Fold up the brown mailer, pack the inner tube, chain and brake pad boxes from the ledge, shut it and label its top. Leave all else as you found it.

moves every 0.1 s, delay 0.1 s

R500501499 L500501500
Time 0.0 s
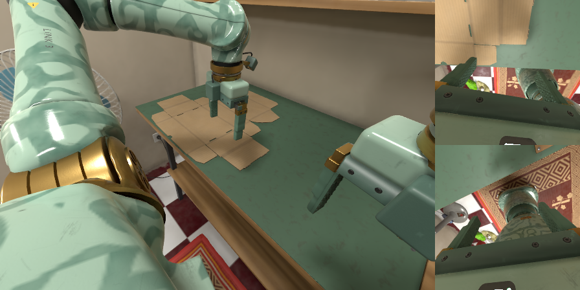C540 R540548269500600499550500413110e587504215 L506564353500600500551500414110e436499340 E560540

E490503
E466511
R499501500 E433523
E401534
E379541
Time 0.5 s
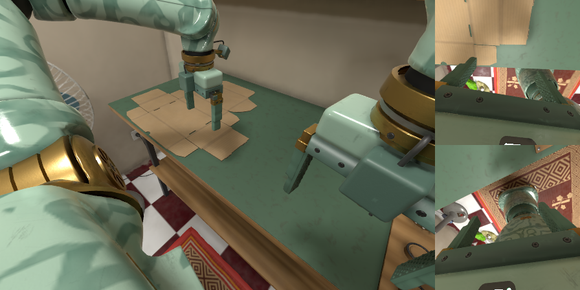C545 R530546278500600499569500427110e588502237 L477562352500600500570500428110e412498323 E547545

E373543
E383539
E408531
E444519
hold
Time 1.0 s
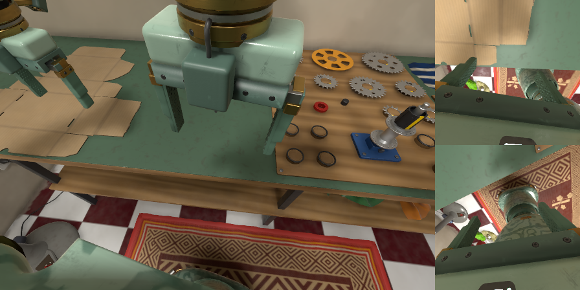C556 R500543289500600499597500476110e571499286 L416559322500600500598500478110e377494262 E514556

hold
hold
hold
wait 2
R500500499 L500500499
R500496499e500490495 L500496498e504488497
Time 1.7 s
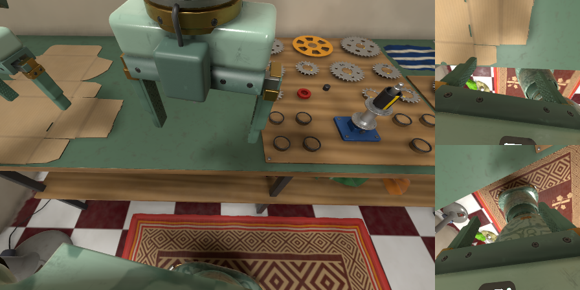C556 R498543289500600499598500479110e570499288 L413559319500600500598500481110e376494258 E512557

R500490498e501479490 L500490498e508475495
R500483497501500500500e500471487 L500483498501500500500e510467495
R500478498e500468485 L500478498e510465495
R500476499e499469486 L500476499e508467496
R500478500e499471487 L500477499e506470497
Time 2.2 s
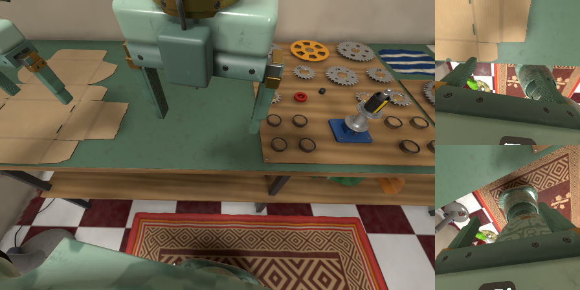C556 R499541293500600500598500479110e571493286 L414557323500600501598500481110e381487261 E512557

R500479500e499473488 L501479499e505472497
R500481499e499475490 L500481500e504475499
R500481499e499476490 L500481500e504475499
R500481500e499476491 L500481500e504475499
R501481500e499476491 L500481500e503476499
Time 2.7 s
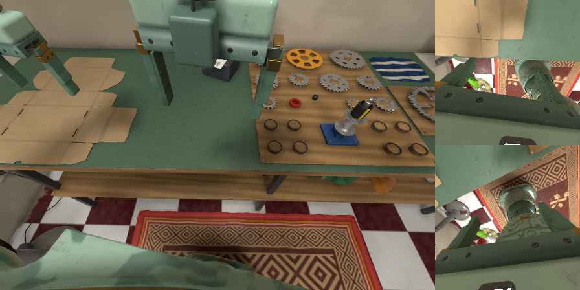C556 R500541299500600500598500479110e571491286 L415557329500600501598500481110e385484266 E512557

R500481500e499476491 L500482500e503476499
R500481500e498476491 L501481500e504476499
R500483500e498478492 L501482500e504478500
R500486501e499480494 L500486500e503479501
R501492501e499484496 L500492500499500500500e502483503
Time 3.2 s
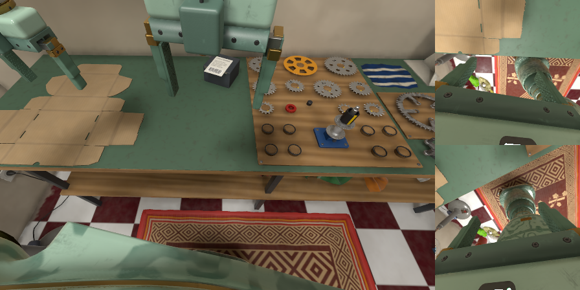C556 R501542304500600500598500479110e571490287 L416558334500600501598500481110e388483271 E512557

Re500491498 Le501492503
R500501500499500500500
hold
L500500500
hold
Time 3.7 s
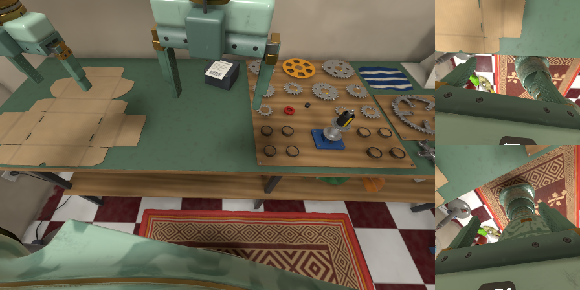C556 R501544305500600499598499479110e571491287 L416560335500600500598500481110e388484272 E512557

hold
L497500500501499500500
L491500500501498499500
L484499500502496499500
R500500499 L477500500503494498500
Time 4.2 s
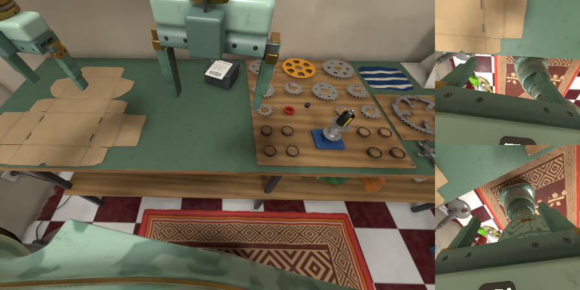C556 R501544305500600499598500479110e571491287 L412560335501600502599499484110e386485270 E512557

L471502499503492498500e482515483
L467505498503491497500e479521482
L465509497502491496500e479525482
L465514496501491496500e479530483
L468521496501491496500e479536486
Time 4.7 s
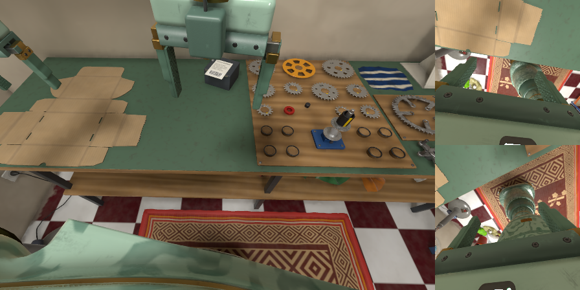C556 R501544305500600499598500479110e571491287 L395563334508599507600492500110e375497260 E512557

L473528497500492495500e481540490
L481533499499494495500e485541497
L490536503498497495500e488545503
L499538507497500496500e492546510
L508538511497502498500e497543518
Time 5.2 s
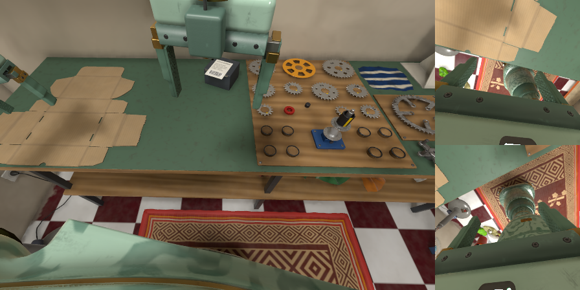C556 R501544305500600499598500479110e571491287 L387581335517598506598482509110e367521260 E512557

L515534515497504499500e501536524
L520529519498506501500
L523523521498508503500e509527531
L523516523499509505500e513519534
L522509524500509506500e514510531
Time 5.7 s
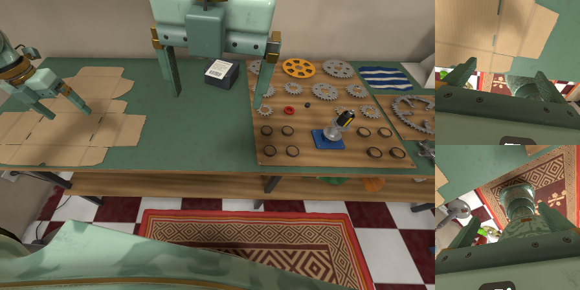C556 R501544305500600499598499479110e571491287 L397595346515599499599485497110e371538276 E512557

L521504523501509507500e515504530
L518500522502508508500e514498526
L514497519502506508500e513497522
L511496515502505507500e511496518
L508496512502505506500e509496514
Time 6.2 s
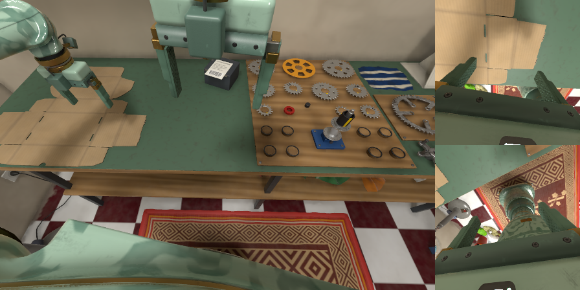C556 R501544305500600499598499479110e571491287 L406595357500600499599500483110e378538290 E512557

L505496508501503504500e506498508
L502498504e503498504
hold
hold
hold
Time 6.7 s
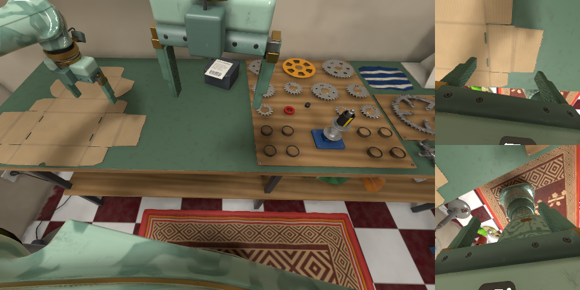C556 R501544305500600499598500479110e571490287 L407594359497600500598503480110e380537293 E512557

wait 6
R499501499500500501500
R497502498500501502500
R494502497499501504500e500498499
R491502496498502506500e501498499
R488503495498503507500e502502501 L500501499
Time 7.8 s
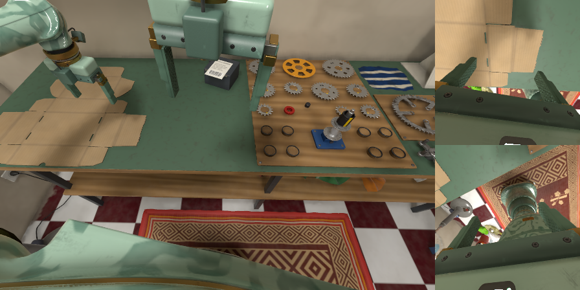C556 R499544304496600498598504478110e572491287 L407594359497600500598503480110e380537293 E512557

R484503493497504509500e504503501
R481502492495505512500e504503501
R479500490494506513500e505503501
R476498488493508515500e505505502
R472495487491509517500e506507503
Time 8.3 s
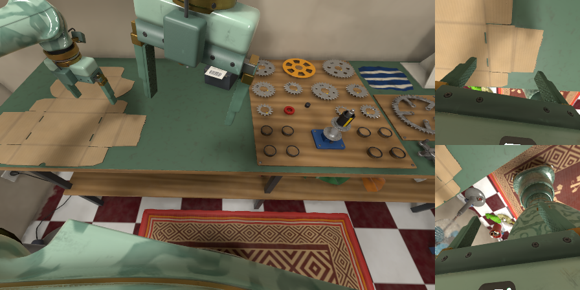C556 R489545300476597491592520468110e573493288 L407594359497600500598503480110e380537293 E512557

R470492486488511519500e507507503
R469488486486513520500e507506502
R468483486484515521500e508507502
R468478487481517522500e508509503
R469473490478518522500e508509503
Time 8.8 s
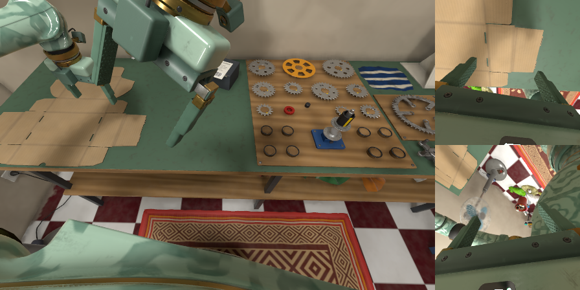C556 R472538293440577480570538439110e577497290 L407594359497600500598503480110e380537292 E512557

R471468494475519523500e509510503
R474464499471521524500e510511503
R479460506468523523500e510512503
R484458515464524523500e509512503
R489457525461525524500
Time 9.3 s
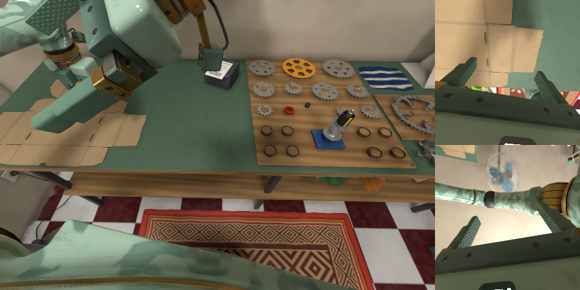C556 R458518293408534482524515404110e581502291 L407594359497600500598503480110e380537293 E512557

R496461534459525523500
R504467542456526524500
R513475548456526524500
R521484553456526523500
R527495555456526522500e508512502
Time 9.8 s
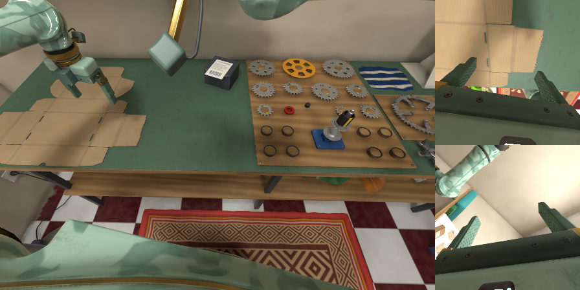C556 R460501315403491522488440421110e585509293 L407594359497600500598503480110e380537293 E512557

R533507555457527522500e508511501
R539517552459528522500e506511501
R545528549460529521500e506512501
R550541547458531521500e506512501
R554555544454533523500e503514502
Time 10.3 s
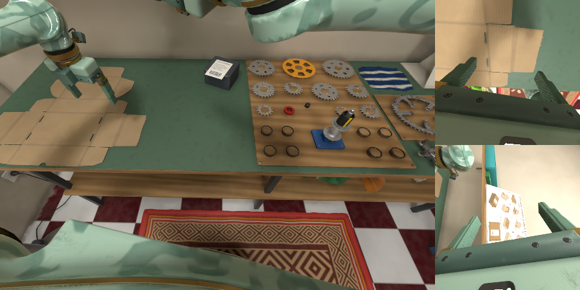C556 R480509344433496574500400494110e589516293 L407594359497600500598503480110e380537293 E512557

R555565535455534523500e502515502
R555568522459535519500e502515502
R554567510462535516500e500514502
R548566501464534515500e499513502
R538565495466532515500e498512502
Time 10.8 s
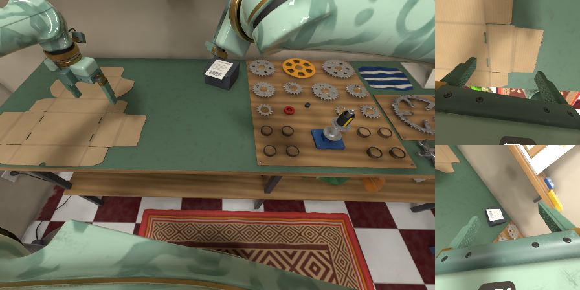C556 R509544357480546587552430549110e591526294 L407594359497600500598503480110e380537292 E512557

R528564491466531516500
R521560488467532516500
R516553484470531514500
R513546480473529512500e495511502
R510538479476527510500e495512502
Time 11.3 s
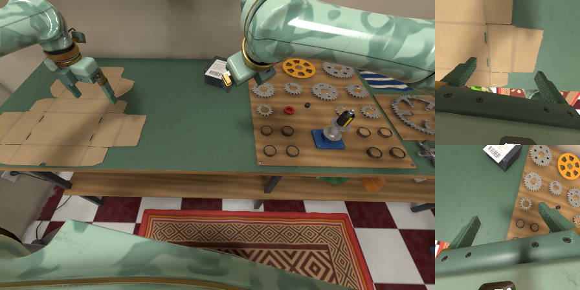C556 R523575350502587550592478533110e588533295 L407594359497600500598503480110e380537292 E512557

R507532479478524508500e495510502
R505526480481522506500e496507501
R504521482483519504500e496506501
R502517484486516503500e496505501
R501514486489514502500e497504501
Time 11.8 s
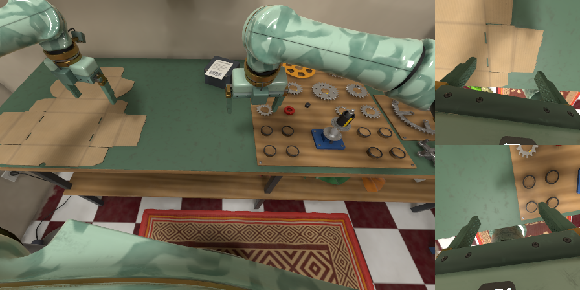C556 R526590340505599513600496495110e586538296 L407594359497600500598503480110e380537293 E512557

R501510489491511502500e499503500
R501506492493507501500e499502500
R501504495496504501500
R500502497498502500500
R500501499
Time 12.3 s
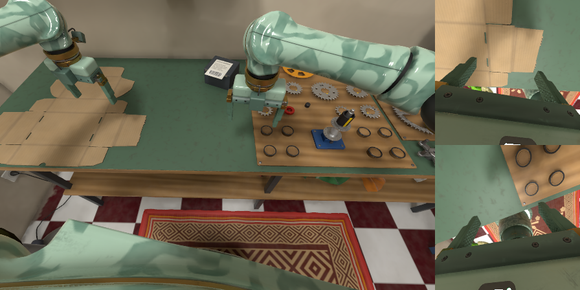C556 R526594335503600499598497480110e585539296 L407594359497600500598503480110e380537293 E512557

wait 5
R500501499
hold
hold
hold
B501502501
B502509502
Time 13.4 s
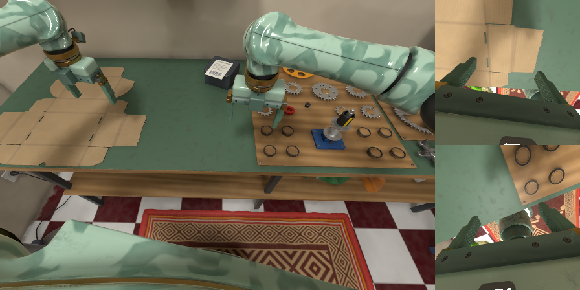C556 R526594335504600499598496480110e585539296 L407594359497600500598503480110e380537293 E512557

B504517505
B506526508
B508534510
L499502500 B510541511
B512547513
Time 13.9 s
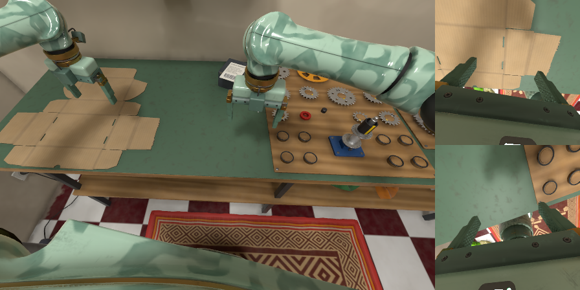C556 R526594335504600499598496480110e585539296 L407594359497600500598503480110e380537293 E512557

B513552515
B514556516
B514560517
B514562517
B515561517
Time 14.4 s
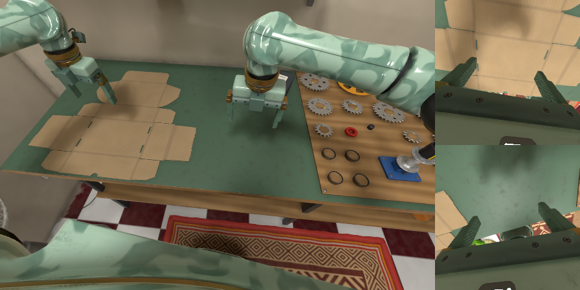C556 R526594335504600499598496480110e585539296 L407594359497600500598503480110e380537292 E512557

B515561517
B514558516
B513554515
B512550515
B510545513
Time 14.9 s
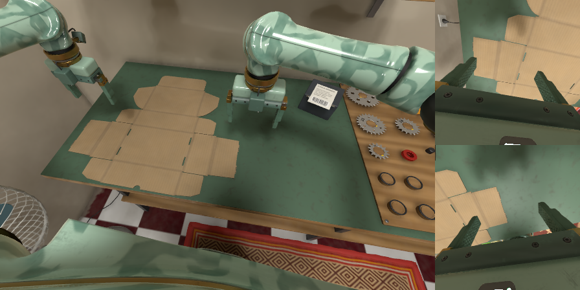C556 R526594335504600499598496480110e585539296 L407594359497600500598503480110e380537292 E512557

B509538510
B508530508
B506522507
R502501499 B503514504
hold
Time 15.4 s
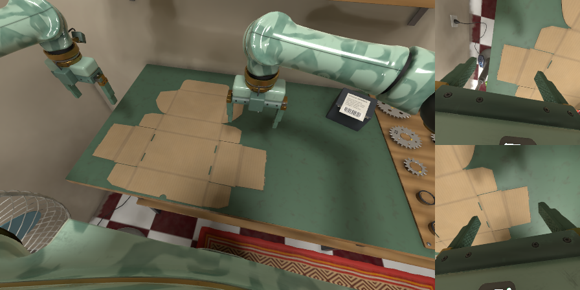C556 R526594335504600499598496480110e585539296 L407594359497600500598503480110e381537292 E512557

hold
hold
hold
hold
hold
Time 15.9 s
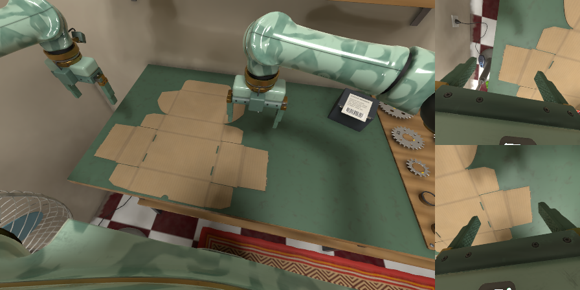C556 R526594335504600499598496480110e585539296 L407594359497600500598503480110e380537292 E512557

hold
R504518510500500500460 L517516506500500500460
R506536521500500500460 L533533513500500500460
R506544524500500501460 L539540517500500500460
R505543522501500501460 L536539516501500500460
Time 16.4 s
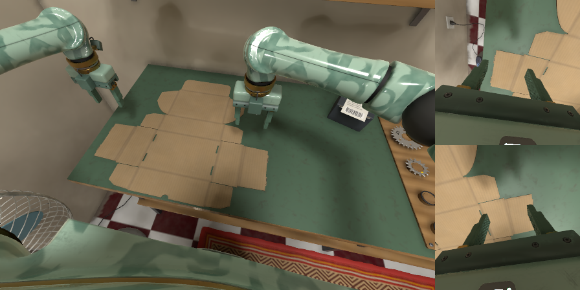C556 R528606342504600498598496480061e581547296 L418605364497600500598503480070e387542300 E512557

R503538512501500500460 L524538509501500500460
R502531503501500500468 L511535503501500500460
R500518500 L503522500501501500460
L501508499501500500466
hold
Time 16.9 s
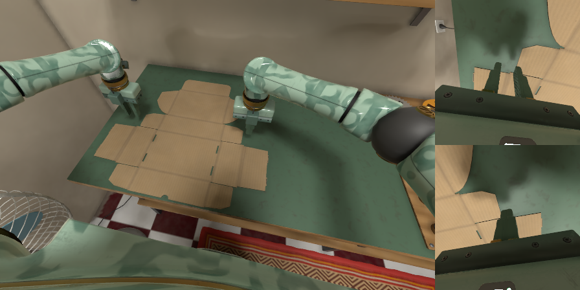C556 R529619345503600499598497480000e578555295 L424619367496600500598504480000e393548304 E512557

hold
hold
hold
R499514500500502500500 L503512501
R498526500 L506523503500501500500
R499523500500501500500 L505521502
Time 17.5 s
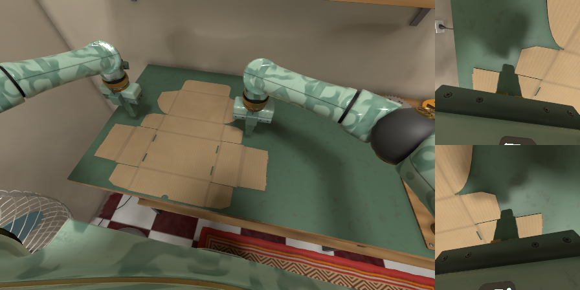C556 R528623346503600499598496478000e576558295 L425622368496600501598504480000e395551306 E512557

R500514500 L502512500
R501509499 L500508498
R500507499 L501507499
R500505499 L501505500
hold
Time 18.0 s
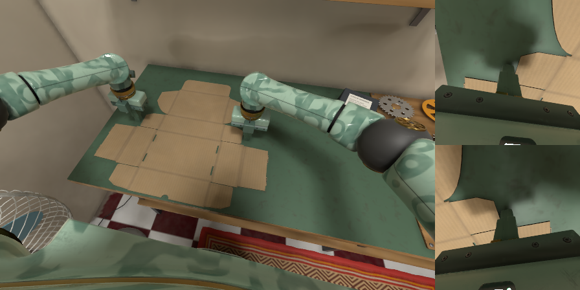C556 R528629346503600499598496478000e574561294 L426628368496600501598504479000e397553306 E512557

hold
R497502501 L504502499
R495502501 L507501498
R495502501
hold
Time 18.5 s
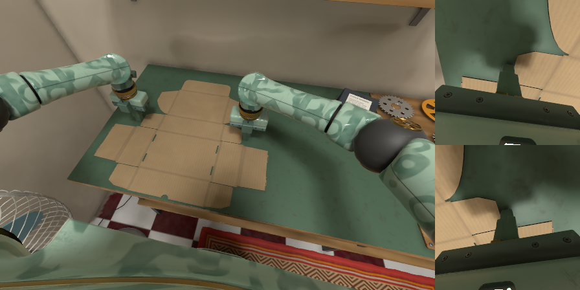C556 R527629346504600499598496478000e573560294 L427628368496600501598504479000e397553306 E512557

hold
hold
R498502500 L503501500500500499500
R497502500 L504501499
hold
hold
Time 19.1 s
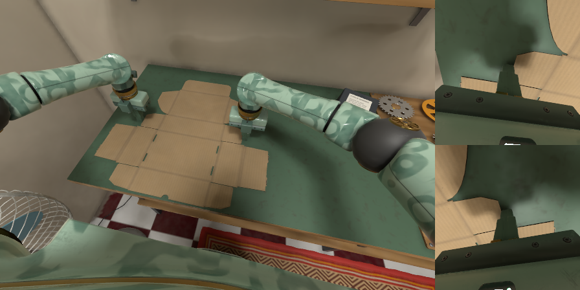C556 R527629346504600499598496478000e572560294 L428628368497600501598504479000e397553306 E512557

R498494500 L503494499
R498486500 L504486499
R496480500 L506480499
R493480500 L508479498
R490481501500500502500 L510480497500499498500
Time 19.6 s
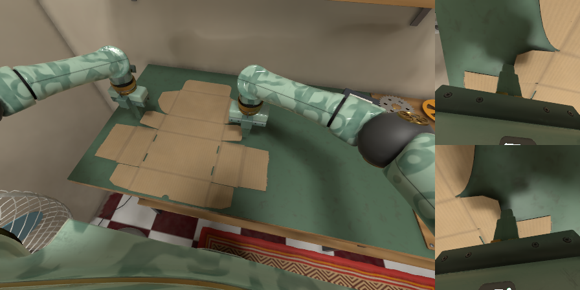C556 R525622346504600499597496478000e573557296 L430620368496600501598504479000e396550306 E512557

R488482502501500503500 L513482496500500497500
R485484503502500506500 L515485496499500494500
R484488503502500508500 L517488496498500492500
R483492503502500509500 L518492496498500491500
R482495503502500509500 L519495496498500491500
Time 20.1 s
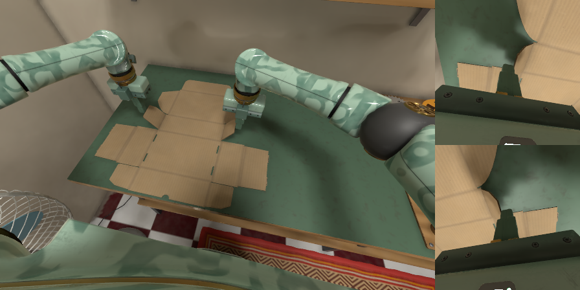C556 R518614348494600502597507478000e573554296 L437612366507600499598493480000e395547306 E512557

R481500503502500508500 L519500495498500492500
R481505504501500506500 L520505495499500494500
R482511504 L519511495
R487515503 L518514496e508503505
R505511501 L524510497
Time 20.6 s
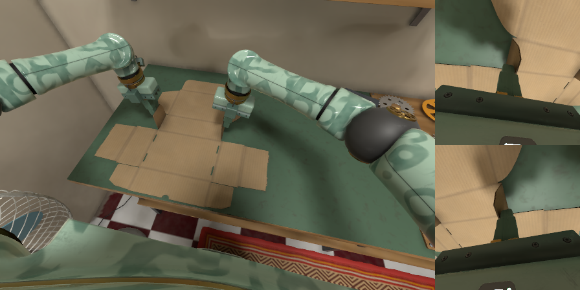C556 R508617350485599502596515478000e566557296 L447616364516599497597484480000e397550307 E512557

R524504499 L531503498
R535501499501500501500 L534500498
R535500499 L535500499
R533500499 L534500499
R533501499 L533500498
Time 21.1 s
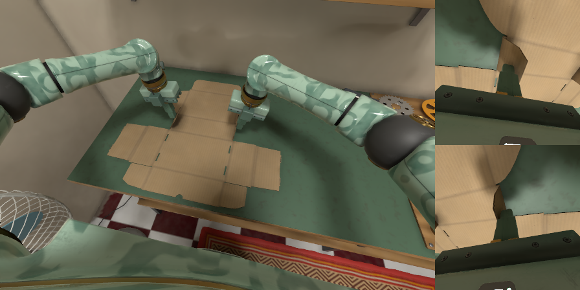C556 R524618350485599503596516478000e580559293 L465617364515599497597484480000e407551313 E512557

R534501499 L534500498
R535501498 L534500498
R534500498 L534500498500500499500
R534500499 L534500499
R534501499 L534500499
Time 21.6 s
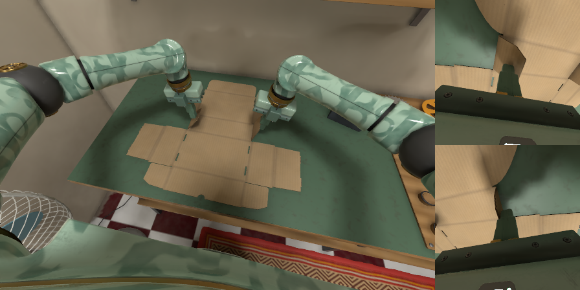C556 R543618350484599503596516478000e593559289 L483617364516599497597484480000e420552318 E512557

R534501499 L534501498
R534501499 L534501498500500500500
R534501499 L534500499
R534501498 L533500499
R533501498 L533500498
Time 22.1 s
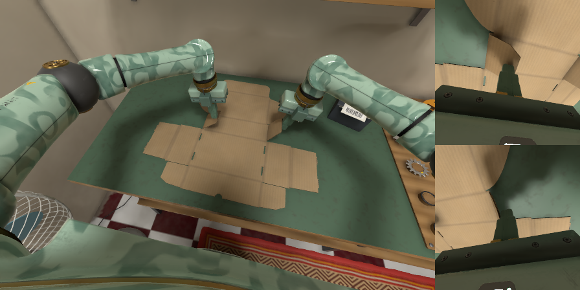C556 R561618350484599503596516478000e602558283 L502617363516599497597484480000e436553321 E512557

R533501499 L534500498
R534501499 L534501499
R534501499 L534501499
R531500498 L531500498
R519500499 L519500499
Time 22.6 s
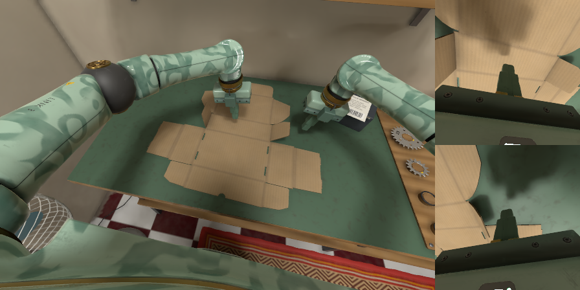C556 R579618350484599503596516478000e609558279 L520617363516599497597484480000e454553321 E512557

hold
hold
hold
hold
hold
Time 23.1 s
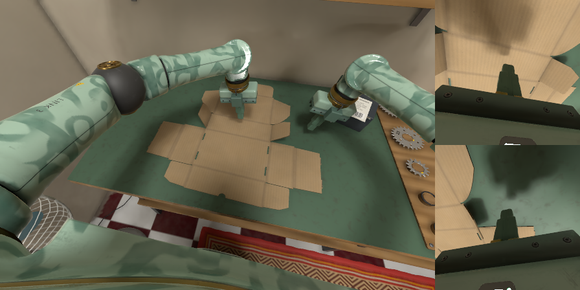C556 R581618350484599503596516478000e609557279 L521617363516599497597484480000e456553320 E512557

R492501499500500499500 L493501499
R483501499500501498500 L486501500500501501500
R480500499 L484501501500501502500
R480500499500501499500 L484501501e486495503
R481501499500501499500 L484501500500501501500
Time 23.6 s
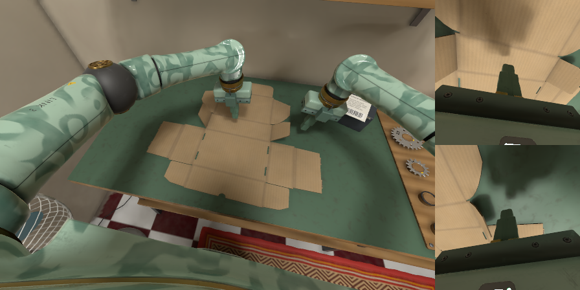C556 R573618350487599503596514477000e607558281 L515617364514599497597486479000e450553321 E512557

R481501500500501499500 L483500500501501502500
R480501500500500499500 L484501500
R480501499500500498500 L484501500500501501500
R481501499500501498500 L484501500500501502500
R481501499 L484501501500501502500
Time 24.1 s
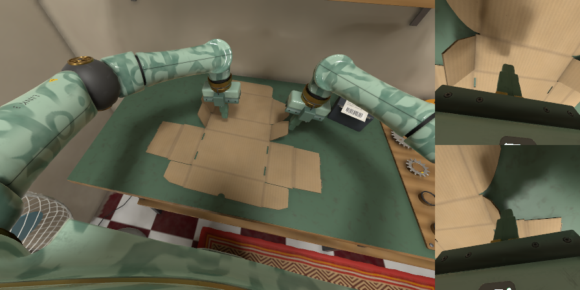C556 R562618350490599503596511475000e601558284 L506617364511599498597489478000e442552322 E512557

R480501499500501499500 L484501501
R480501500 L484501500500501501500
R480501500500501499500 L484501500500501502500
R480502500 L486502500500501501500
R478509502501500505500 L493509500499500495500
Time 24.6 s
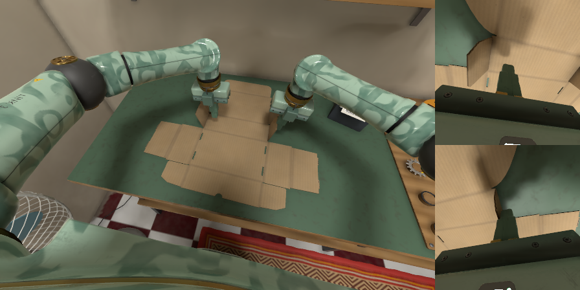C556 R551618350492600503596509474000e595558288 L497617365509600498597490476000e436552322 E512557

R476518504503500510500 L502516499498500490500
R479526504503500511500 L510520498497500490500
R481533503501500510500 L514521497497500491500
R489525504501500506500 L510516499
L503504499
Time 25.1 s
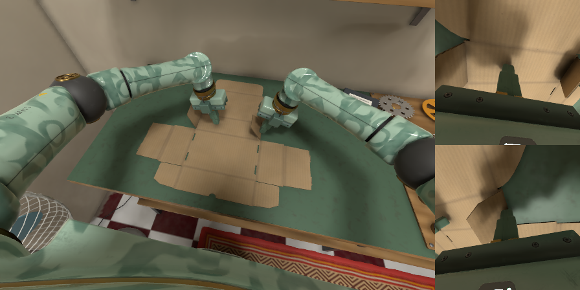C556 R541627352476597506593525475000e591565286 L501626363524597493594475476000e435559319 E512557

R508492497501500497500 L494490500501500502500
R517479495499500494500 L485478503502500505500
R523469493498500493500 L478470505502500507500
R526464491497500492500 L475465505502500509500
R527461491497500491500 L474461506502500510500
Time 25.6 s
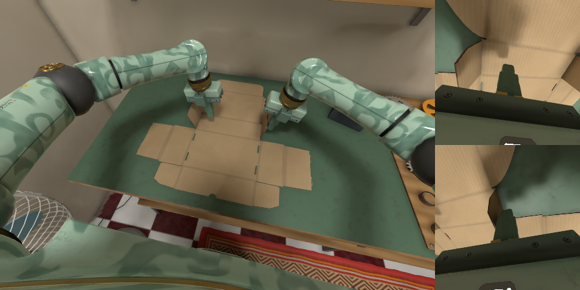C556 R550615350486599505595515474000e597558287 L492614366515599497596485476000e429551321 E512557

R526462488497500491500e517468500 L474462503502500509500
R520475477498500493500 L473475489502500507500
R512489464498500495500 L472490475501500505500
R507501454498500496500 L472501464500500504500
R505508450499500497500 L472507458500500504500
